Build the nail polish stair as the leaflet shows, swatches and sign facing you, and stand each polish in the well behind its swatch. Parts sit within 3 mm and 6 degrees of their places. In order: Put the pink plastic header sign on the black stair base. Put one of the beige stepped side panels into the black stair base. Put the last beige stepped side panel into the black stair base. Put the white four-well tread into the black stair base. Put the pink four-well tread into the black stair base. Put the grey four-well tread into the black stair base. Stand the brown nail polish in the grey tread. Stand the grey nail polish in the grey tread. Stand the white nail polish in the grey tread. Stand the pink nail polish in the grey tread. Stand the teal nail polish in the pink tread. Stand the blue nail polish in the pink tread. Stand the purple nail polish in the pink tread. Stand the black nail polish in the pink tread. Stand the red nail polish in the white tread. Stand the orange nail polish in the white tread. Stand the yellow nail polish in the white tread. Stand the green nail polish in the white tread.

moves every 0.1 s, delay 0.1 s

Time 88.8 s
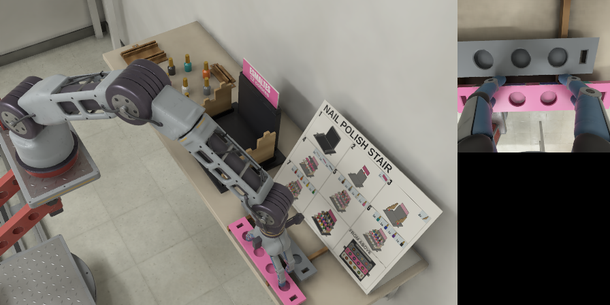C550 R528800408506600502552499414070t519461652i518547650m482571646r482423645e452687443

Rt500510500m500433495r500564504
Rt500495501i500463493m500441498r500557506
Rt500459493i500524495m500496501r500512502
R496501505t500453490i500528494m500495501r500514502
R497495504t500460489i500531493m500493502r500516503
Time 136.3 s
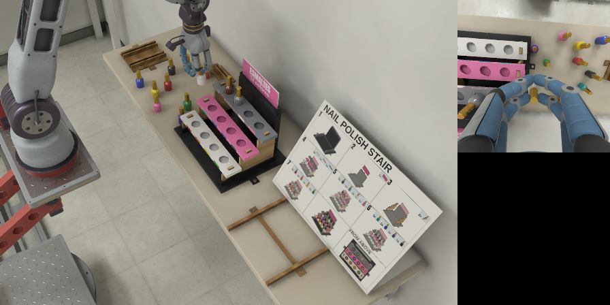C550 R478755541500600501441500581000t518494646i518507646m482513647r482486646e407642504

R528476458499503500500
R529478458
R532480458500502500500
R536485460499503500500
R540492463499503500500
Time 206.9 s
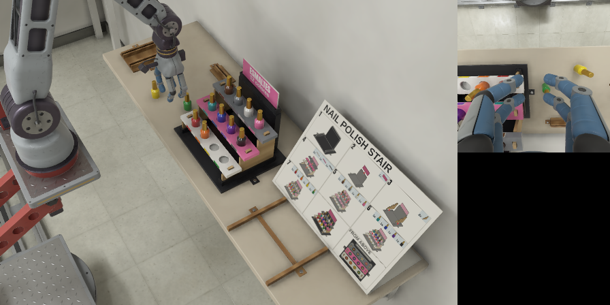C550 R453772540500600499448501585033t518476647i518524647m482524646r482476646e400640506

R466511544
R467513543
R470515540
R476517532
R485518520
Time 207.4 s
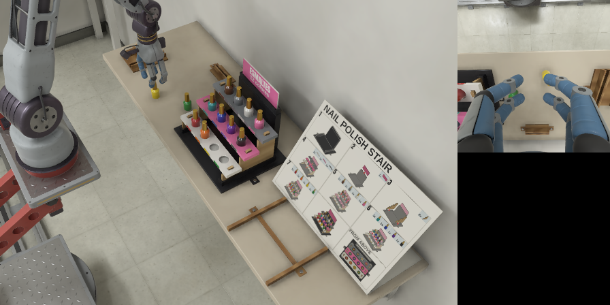C550 R437779561500600499448501585033t518476647i518524647m482524647r482476646e398642518

R493515510
R497510504
hold
hold
hold
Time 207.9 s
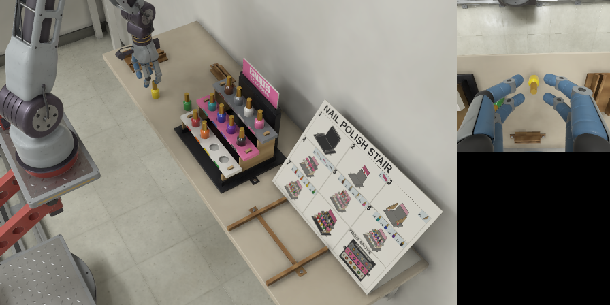C550 R434784565500600500448500585033t518476647i518524647m482524647r482476646e400644522

hold
R501505500t500502500i500497500m500498500r500501500
R501511500t500505500i500494500m500495500r500504500
R501517500t500505500
R500517500t500505500i500494500m500495500r500504500
R500513500t500505500i500494500m500495500r500504500
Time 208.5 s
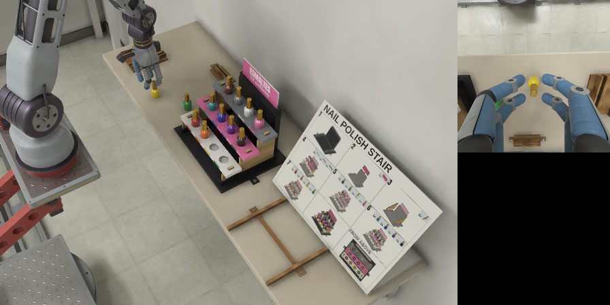C550 R435789566500600500448500585023t518481647i518519647m482520647r482479646e403647526

R500507500t500505500i500494500m500495500r500504500
Rt500505500i500494499m500495500r500504500
Rt500505500i500494499m500495500r500504500
Rt500505500i500494500m500495500r500504500
Rt500505500m500495500r500504500
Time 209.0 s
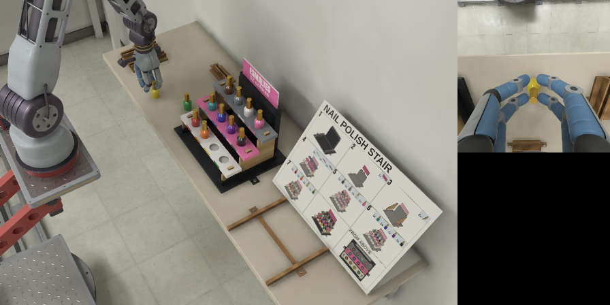C550 R435792566500600500448500585006t518489647i518511646m482513647r482484646e404648527

Rt500505500i500495500m500500499r500499500
Ri500498500m500498499r500501500
Rt500503498i500494497m500492497r500507497
Rt500507496i500488494m500485495r500514495
Rt500511494i500482490m500479491r500521491
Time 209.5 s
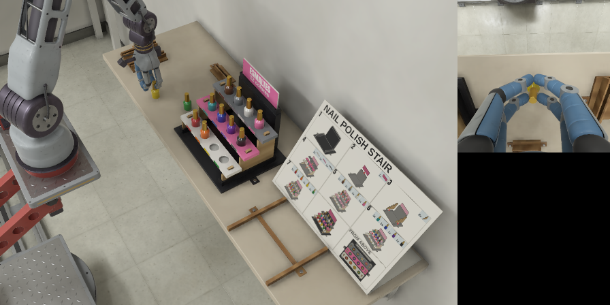C550 R435792566500600500448500585000t518493646i518506646m482512647r482485647e404648527

Rt500505498i500491496m500489496r500512496
Rt500501499i500498499m500495498r500505498
R500497499t500500499
R500491499i500498499
R503485491r500506498
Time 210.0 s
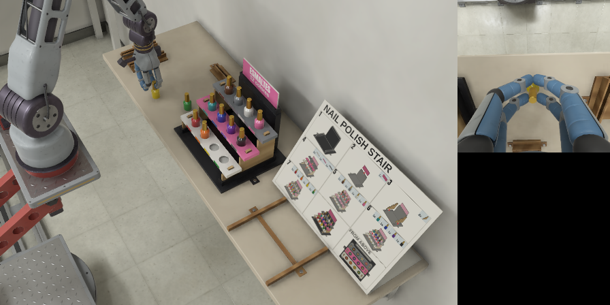C550 R435790565500600500448500585000t518492646i518506646m482511647r482485647e403647526

R509481479
R515481464
R519483454
R521485448t500502500i500497499
R522487446
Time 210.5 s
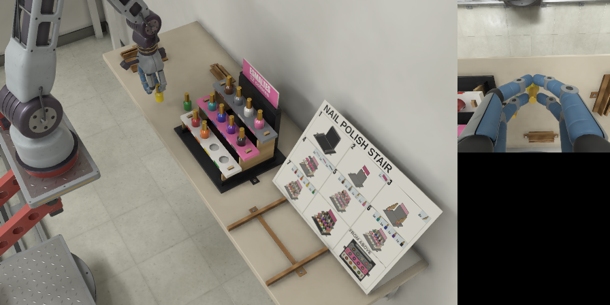C550 R442781547500600501448499585000t518492646i518506646m482511647r482485647e400641511

R523488446
R525488447
R527487449t500502499
R529487450
R532486451
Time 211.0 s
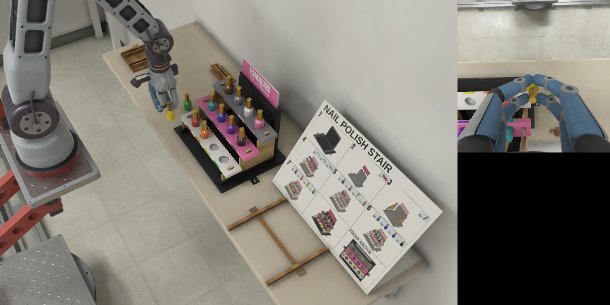C550 R454775521500600501448499585000t518493646i518506646m482511647r482485647e400638498

R535485453
R539484457
R542486460
R546490466
R548497474
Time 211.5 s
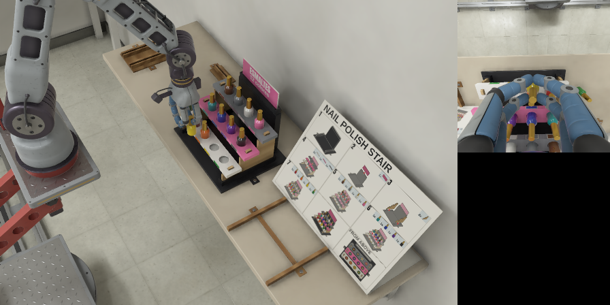C550 R474768499500600501448499585000t518493646i518506646m482511647r482485647e406640490

R542505484
R527514491
R513516497
R504511499
R501504500
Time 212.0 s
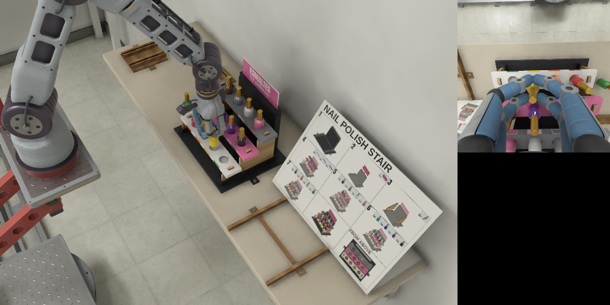C550 R486773494499600500448500585000t518493646i518506646m482511647r482485647e418645489

R500501500
hold
hold
hold
R500504501
R499508502
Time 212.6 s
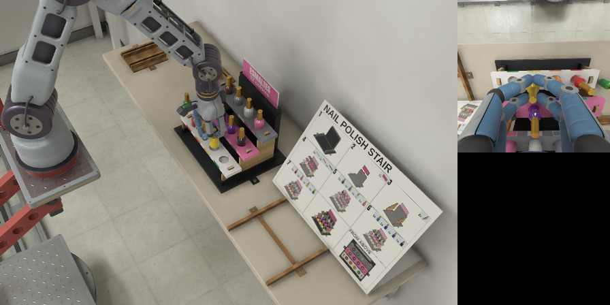C550 R486774494500600500448500585000t518493646i518506646m482511647r482485647e418645489

R499512502
R499512501
R500510500
R500506500
hold
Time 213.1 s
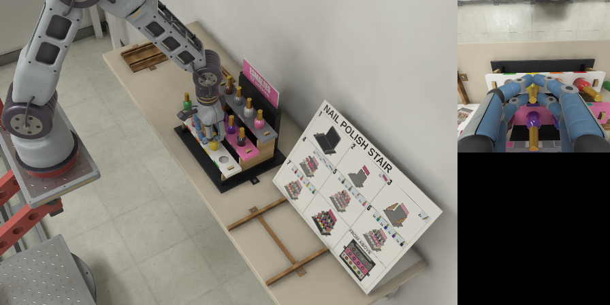C550 R486779495500600500448500585000t518493646i518506646m482511647r482485647e421647490

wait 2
R500500500t500500499i500499499m500496498r500505498
R500499500t500494500i500507500m500503499r500499499
Rt500486501i500515501m500510500r500493500
Rt500485501i500517501m500512500r500492500
Rr500493501
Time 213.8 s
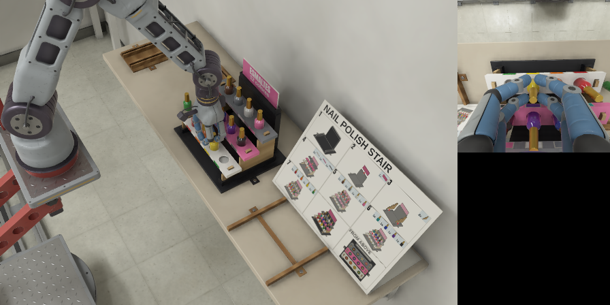C550 R486779495500600500448500585016t518483647i518515646m482517646r482481646e421647490

hold
Rr500498500
R500497500
R500492500
R498484504
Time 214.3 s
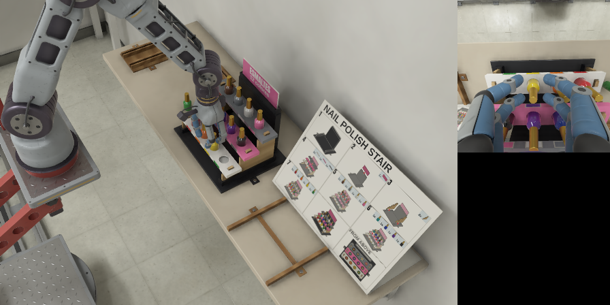C550 R486778495500600500448500585032t518476647i518524647m482524647r482476647e420646490

R495476511
R489476524
R483484539
R479495550
R478501553
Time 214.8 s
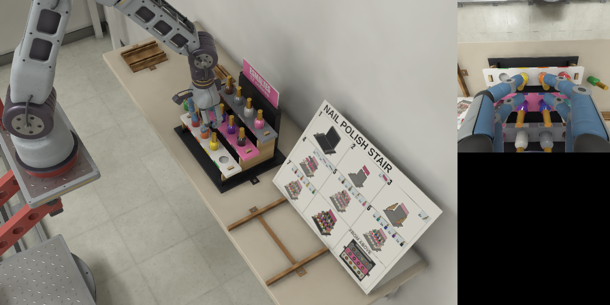C550 R481769507500600500448500585032t518476647i518524647m482524647r482476646e411642495

R478504552
R477506552
R478509552
R478512552
R479516549501500500500
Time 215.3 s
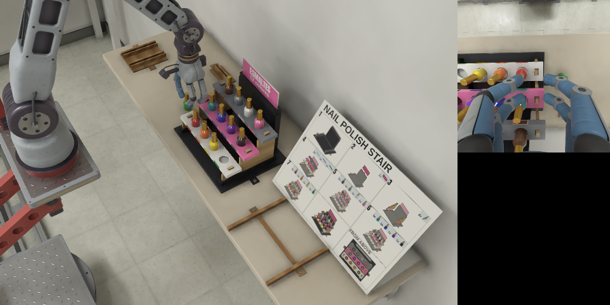C550 R470772533500600499448501585032t518476647i518524647m482524647r482476646e409643506

R481520545
R486523534
R492524519
R497519507
R500511502
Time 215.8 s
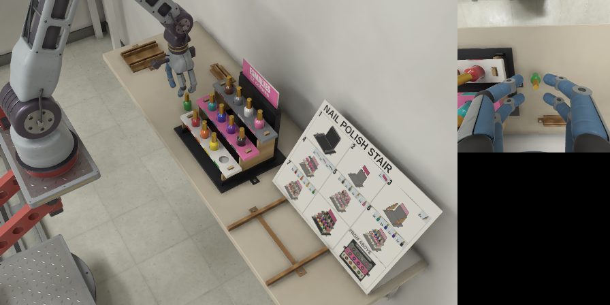C550 R463782550500600500448500585032t518476647i518524647m482524647r482476646e413647516

R500504501
R500501500
hold
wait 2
R500505500t500504500i500496500m500497500r500503500
R500511500t500505500i500495500m500495500r500505500
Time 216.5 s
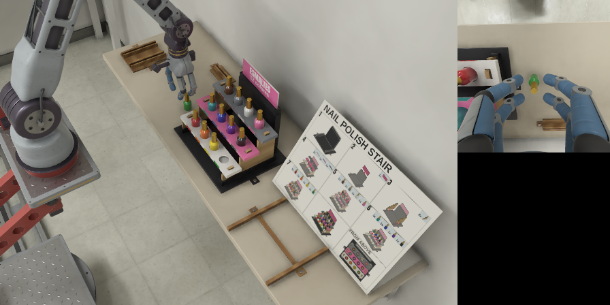C550 R463784551500600500448500585032t518476647i518524647m482524647r482476646e414648516

R499516500t500505500i500495500
R499517500t500505500i500495500m500495500r500505500
R500513500t500505500i500495500m500495500r500505500
R500507500t500505500i500495500m500495500r500505500
Rt500505500i500495500m500495500r500505500
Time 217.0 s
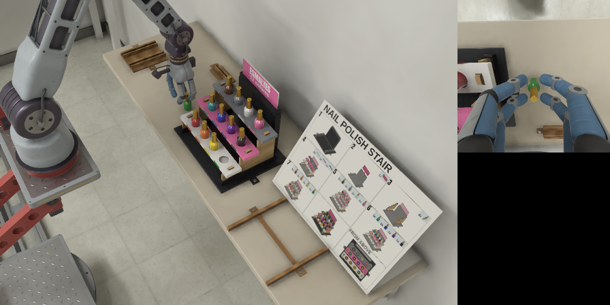C550 R463791551500600500448500585016t518485647i518516647m482517647r482483647e418651519

R500501500t500505500i500495500m500495500r500505500
Rt500505500i500495500m500495500r500505500
Rt500505500i500495500m500500499r500500499
Rt500505500i500495500r500499500
Rt500504500i500495500
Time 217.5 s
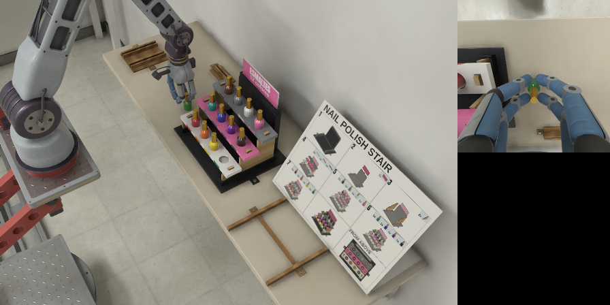C550 R463791551500600500448500585001t518492647i518509647m482514647r482486647e418651519

Rt500502499i500497499m500495499r500505499
Rt500505497i500491495m500489497r500512496
hold
Rt500502499i500497498m500494498r500506498
Rr500505498
R500497500
R500492499
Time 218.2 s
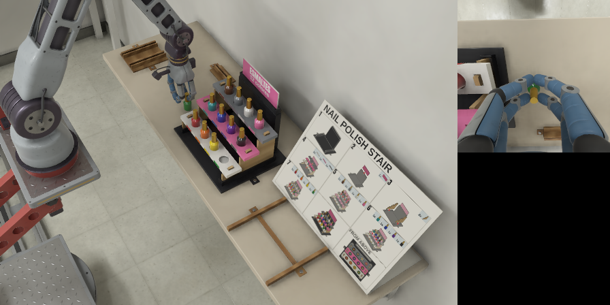C550 R463791551500600500448500585000t518494646i518507646m482513647r482486647e418651519

R498483495
R496474488
R492467478
R489463469
R489462462
